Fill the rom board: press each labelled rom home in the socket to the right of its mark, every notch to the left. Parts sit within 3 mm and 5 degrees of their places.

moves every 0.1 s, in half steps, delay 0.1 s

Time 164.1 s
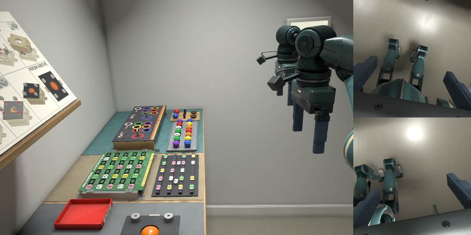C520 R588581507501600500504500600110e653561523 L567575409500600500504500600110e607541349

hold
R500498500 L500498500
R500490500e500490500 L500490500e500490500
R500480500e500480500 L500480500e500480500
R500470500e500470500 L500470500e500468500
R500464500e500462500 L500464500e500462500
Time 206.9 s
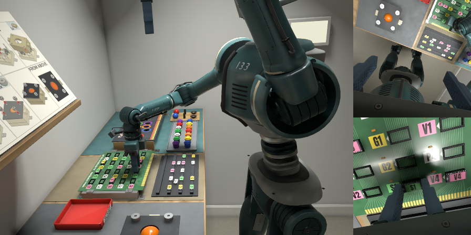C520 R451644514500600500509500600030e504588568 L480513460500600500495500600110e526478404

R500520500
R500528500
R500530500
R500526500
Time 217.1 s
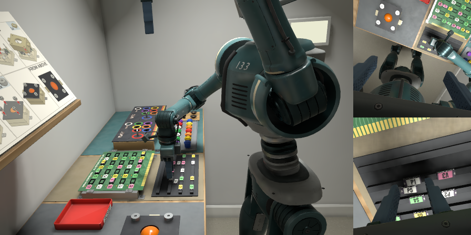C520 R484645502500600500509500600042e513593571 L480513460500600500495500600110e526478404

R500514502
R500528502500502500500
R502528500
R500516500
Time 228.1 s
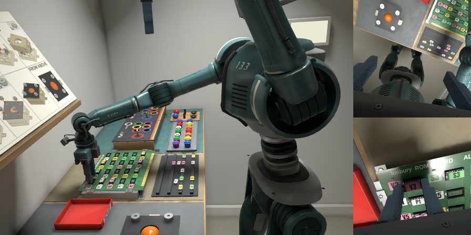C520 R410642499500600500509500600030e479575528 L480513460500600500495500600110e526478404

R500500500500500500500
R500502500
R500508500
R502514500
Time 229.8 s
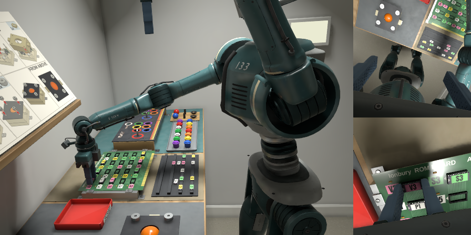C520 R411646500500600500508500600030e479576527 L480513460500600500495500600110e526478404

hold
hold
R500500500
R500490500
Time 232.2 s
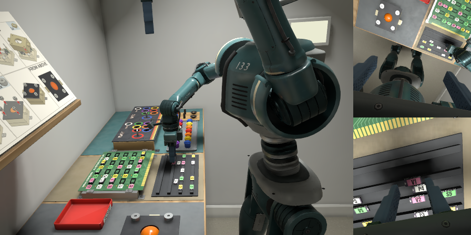C520 R487645532500600500509500600042e528570592 L480513460500600500495500600110e526479404

hold
R500516502500498500500
R500530502
R500528502
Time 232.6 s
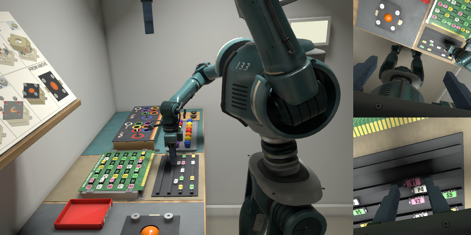C520 R487647532500600500508500600042e528571592 L480513460500600500495500600110e526479404

R500516500
hold
R500502500
hold
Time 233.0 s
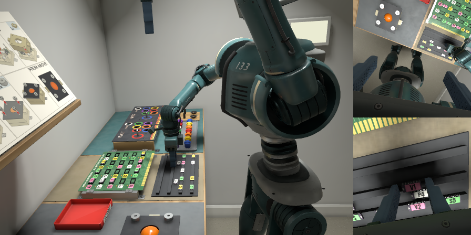C520 R487650532500600500508500600042e528572591 L480513460500600500495500600110e526479404

R498500501500500500472
hold
hold
hold
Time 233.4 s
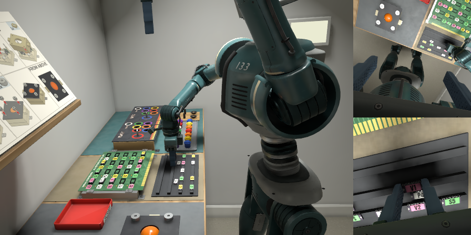C520 R487650532500600500508500600031e528572591 L480513460500600500495500600110e526479404

R500492498
R500478498
R487462501
R465452502
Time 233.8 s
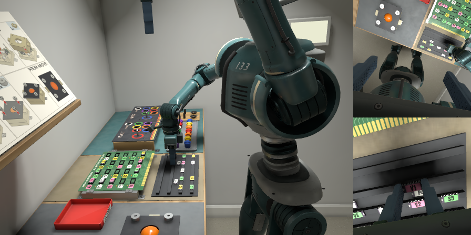C520 R486647532500600500508500600030e528572591 L480513460500600500495500600110e526479404

R437456504
R417472503
R403486504
R399494503
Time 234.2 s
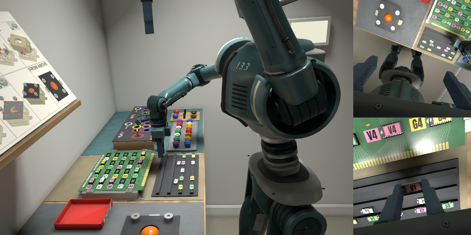C520 R472640533500600500508500600030e523572589 L480513460500600500495500600110e526479404

R399498503
R399500503
R398502505
R398504505
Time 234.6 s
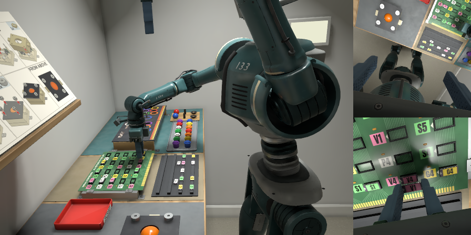C520 R451640533501600500508500600030e511576581 L480513460500600500495500600110e526479404

R409510503
R432516502
R458516503
R483510502
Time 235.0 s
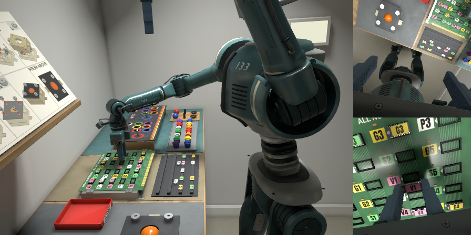C520 R434642533501600500508500600030e500578570 L480513460500600500495500600110e526479404

hold
hold
R502508500
R500516500500500502500
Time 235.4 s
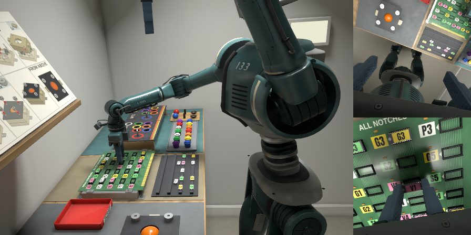C520 R433643534500600500508500600030e499579569 L480513460500600500495500600110e526479404

R500518500
R500516500
R500520500
R500528500
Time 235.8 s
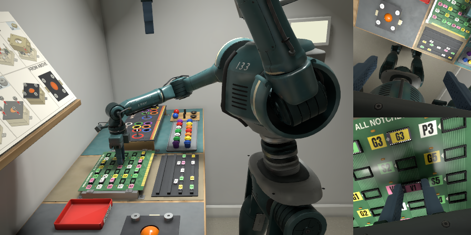C520 R433645534499600500508500600030e499580569 L480513460500600500495500600110e526479404

R500530500
R502526500
R502512500
R502498500
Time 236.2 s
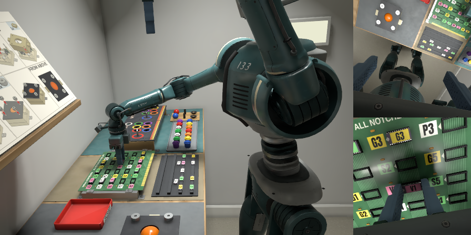C520 R433646534499600501508499600031e499580568 L481513460500600500495500600110e526478404

R502494500
hold
hold
R500494500
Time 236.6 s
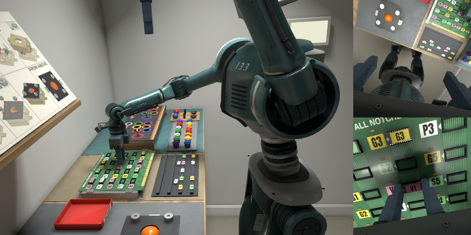C520 R433646534499600500508500600030e499580569 L480513460500600500495500600110e526479404

R500494500498500500512
hold
hold
hold
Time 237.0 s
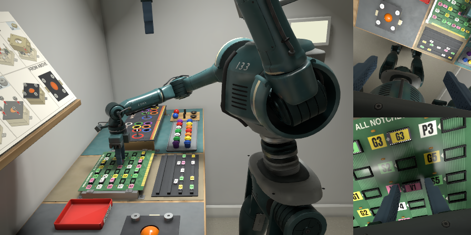C520 R433645534499600500508500600042e499580569 L480513460500600500495500600110e526479404

R500498500
R500490500
R505478495
R531478474
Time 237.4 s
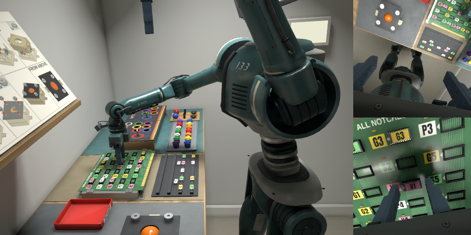C520 R433644534499600500508500600042e499579569 L480513460500600500495500600110e526479404

R560484453
R581494437
R588498430
R591500429
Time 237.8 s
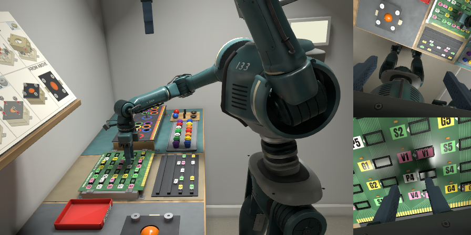C520 R446640523499600500508500600042e503579573 L480513460500600500495500600110e526479404

R591502427500500498500
R591502427
R592502425500500498500e502530482
R592502425
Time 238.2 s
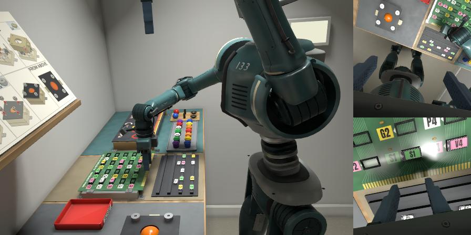C520 R465640508499600500508500600042e505582573 L480513460500600500495500600110e526479404

R589502426
R591506427
R586512430500500498500
R569522444
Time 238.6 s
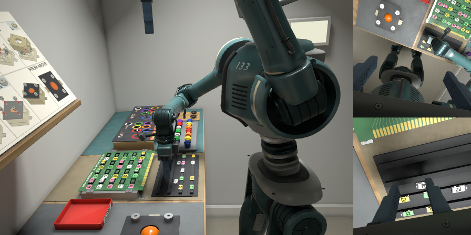C520 R484641493499600500508500600042e504589567 L480513460500600500495500600110e526479404

R546528463
R524520483
hold
hold
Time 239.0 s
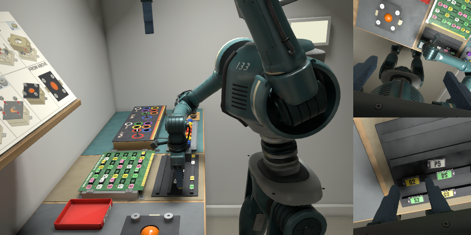C520 R493645486500600500509500600042e504595561 L480513460500600500495500600110e526479404

R500500500
R498504500
R498516500
R499526498
R499524498
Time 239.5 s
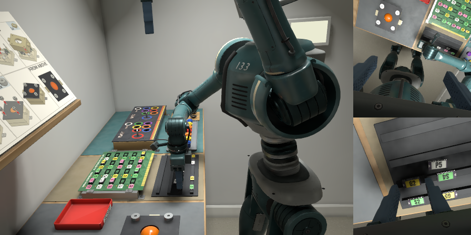C520 R493647486500600500509500600042e504596561 L480513460500600500495500600110e526479404

R498516500
hold
hold
hold
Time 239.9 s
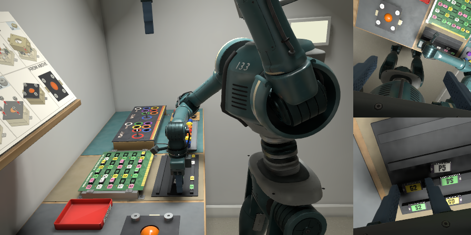C520 R492650486500600500508500600042e505597560 L480513460500600500495500600110e526479404

R500500500500502500472
hold
R500500500500500500500
hold
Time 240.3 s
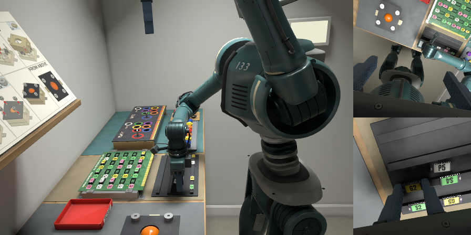C520 R492650486500600500509500600031e505597560 L480513460500600500495500600110e526479404

R500492500
R500478500
R488462507
R464450520
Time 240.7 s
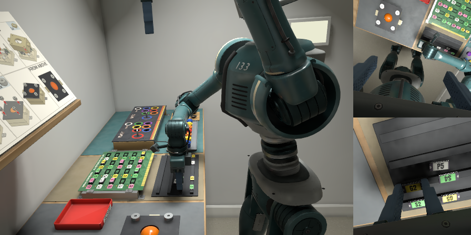C520 R492647486500600500509500600030e505596560 L480513460500600500495500600110e526479404

R438456535
R419472547
R408488552e500472525
R405496556
